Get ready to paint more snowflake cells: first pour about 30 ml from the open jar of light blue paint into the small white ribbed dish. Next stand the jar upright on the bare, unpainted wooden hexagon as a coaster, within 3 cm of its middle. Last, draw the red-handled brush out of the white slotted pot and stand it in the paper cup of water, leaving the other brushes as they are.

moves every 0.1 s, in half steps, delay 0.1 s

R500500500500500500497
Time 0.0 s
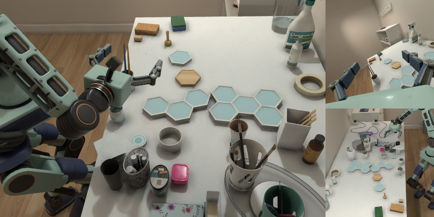C547 R470622412533515593592514465138e391555384

R496506501496500501500
R490514499491500501492
R477526499482498505500
R467538498473498506488
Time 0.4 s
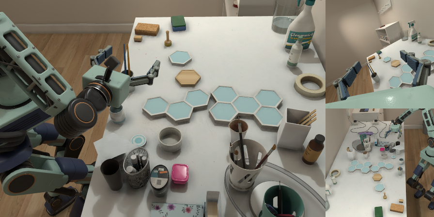C547 R467625411533522592592513464128e390553386

R458548499464498508500
R450558499457496511486
R448562498452496512500
R447564496451496510487
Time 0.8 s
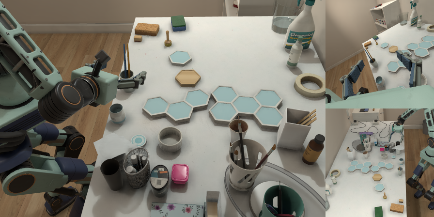C547 R457637411529550581592509462108e385547398

R444566497451496510500
R446566498452496512489
R450572499454496513500
R456584501459498510496
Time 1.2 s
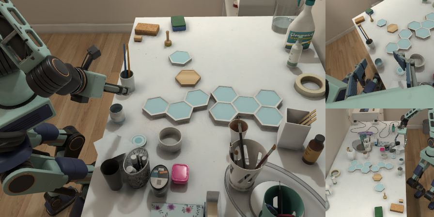C547 R446652411522577560593502463092e378542411

R469590505468498507500
R485590508482498505500
R495578509491498503500
R500554508
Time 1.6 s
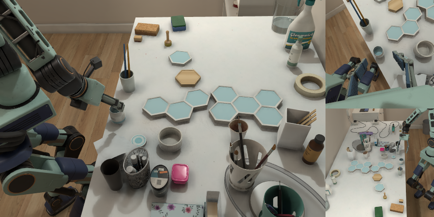C547 R441671412518586547593500464090e382543409

R500528506e511506478
hold
hold
R500500500
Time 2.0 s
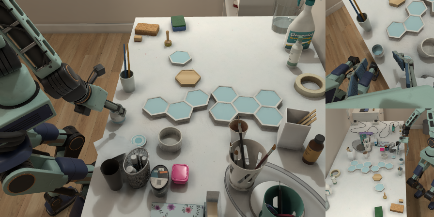C547 R441675413518587547593500464090e383544406

R500500500500500500496
R502510507
R503524518500502500491
R506538529
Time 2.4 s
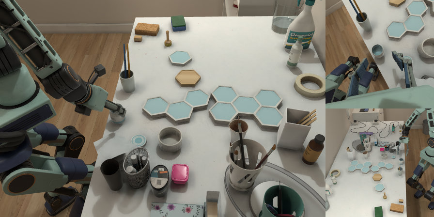C547 R442677414518587547593500463081e385544405

R506548535500500500495
R508550536
R507546532
R507538525
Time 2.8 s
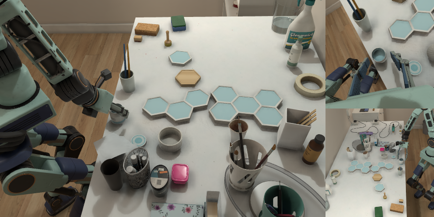C547 R443688422518587547593500464076e393549399

R505532518
R503520509
R503508505501500498497
hold
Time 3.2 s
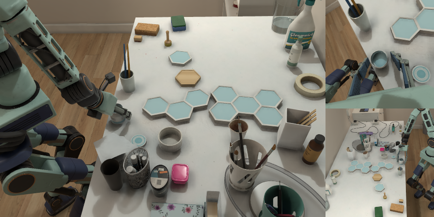C547 R444693425518586547593500464075e396552395

R498498499500500500469
hold
R500500500
hold
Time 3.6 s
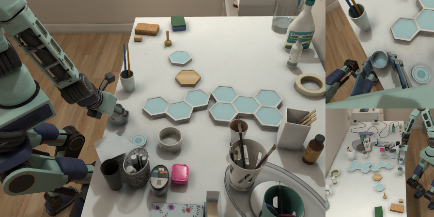C547 R444692424518586547593500464052e396551395

hold
hold
R500482500500500500492
R503462499
R506444494
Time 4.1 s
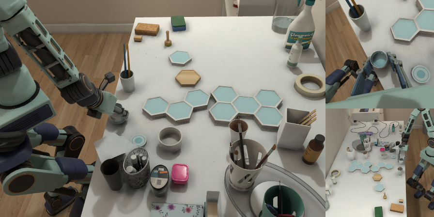C547 R444690424518586547593500464052e393549399

R516434484
R536442465
R559458447
R571474434499500502500e524516470
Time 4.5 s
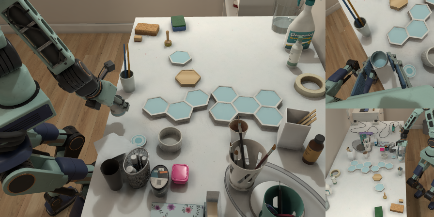C547 R450677419518587546593500464052e390546405

R575484429497500501500
R575490427491502501500
R572496430486502504500
R569500434479500506500
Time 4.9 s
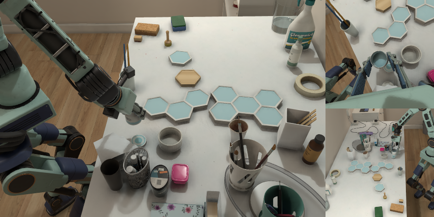C547 R466674404516589543593501463052e398551398

R569504434475500507500
R565506439472500508500
R557508445470500509500
R543508457475502507500
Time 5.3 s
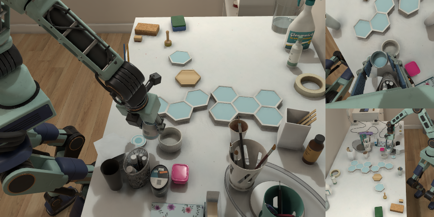C547 R480675389509596527593501464052e410557400

R527506473484502503500
R512502487491500501500
R505500497
hold
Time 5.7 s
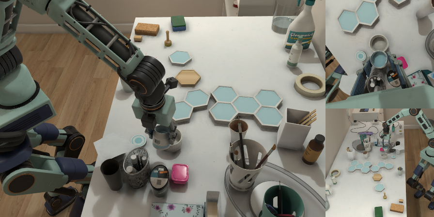C547 R485676384506598516593500463052e413558401

hold
hold
hold
hold
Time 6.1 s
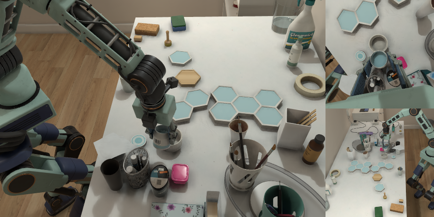C547 R485676384507598516593500463052e413558401

hold
hold
hold
hold
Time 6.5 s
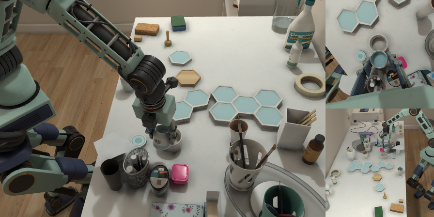C547 R485676384507598516593500463052e413558401

hold
hold
hold
hold
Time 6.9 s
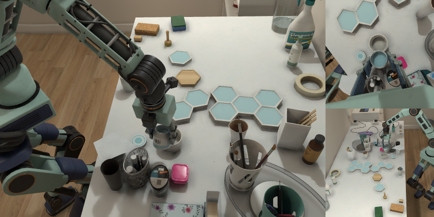C547 R485676384507598516593500463052e413558401

hold
hold
hold
hold
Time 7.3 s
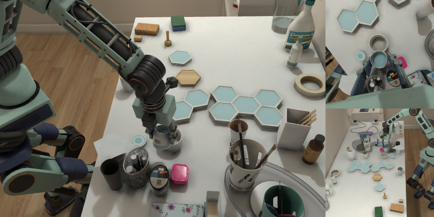C547 R485676384507598516593500463052e413558401

hold
hold
hold
hold
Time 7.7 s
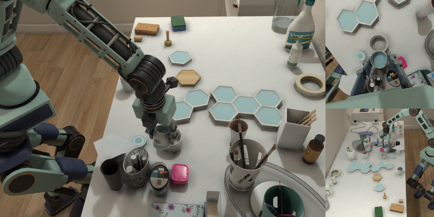C547 R485676384507598516593500463052e413558401

hold
hold
hold
hold
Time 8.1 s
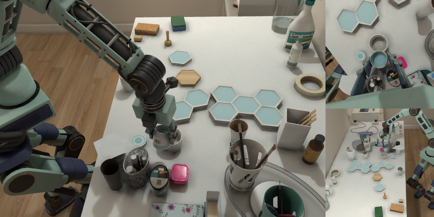C547 R485676384507598516593500463052e413558401

hold
hold
hold
hold
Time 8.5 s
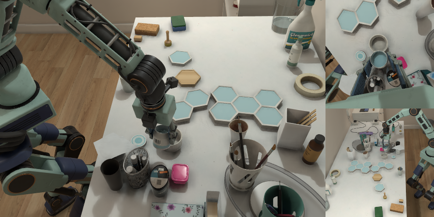C547 R485676384507598516593500463052e413558401

hold
hold
hold
hold
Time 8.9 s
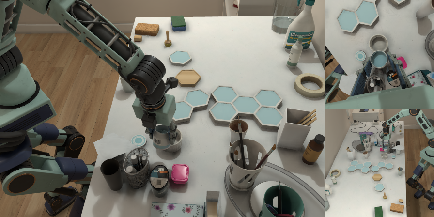C547 R485676384507598516593500463052e413558401

hold
R501502503495500503500e501500503
R504504508488500505500
R508506515481500509500
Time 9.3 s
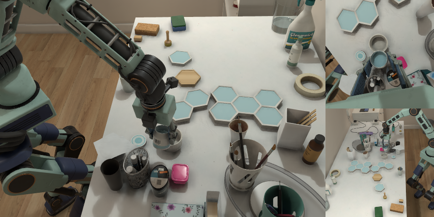C547 R486676385505599514593500463052e414558403

R509506518474500511500
R510506514469500511500
R506504508467500513500
R501502503467500513500
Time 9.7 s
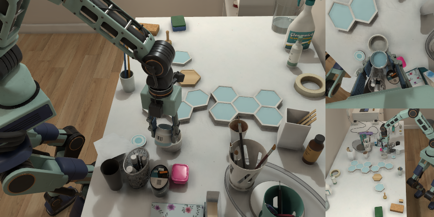C547 R488677388498600494593500463052e420559414

R500502500469500513500
R500500500469500513500
R500502500469500513500
R501504503469500511500
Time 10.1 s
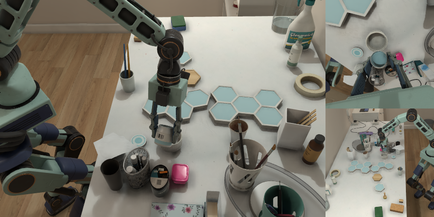C547 R487678388488595471593501463052e425563425

R501506503472500510500
R499508502474498509500
R500508500476498509500
R501508503479500508500
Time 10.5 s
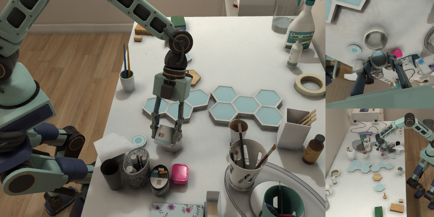C547 R488679388481586452593500464052e431569434

R501508503479500508500
R499504502479500508500e521530527
R499502502478500510500
R501502504478500510500
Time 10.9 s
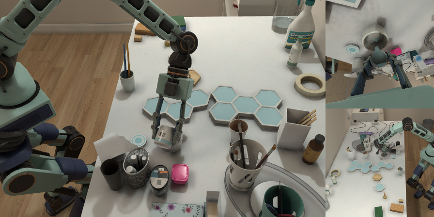C547 R488680389476576439593500463052e435576441

R501502504479500508500
R501502503482500505500
R502502501486500504500
hold
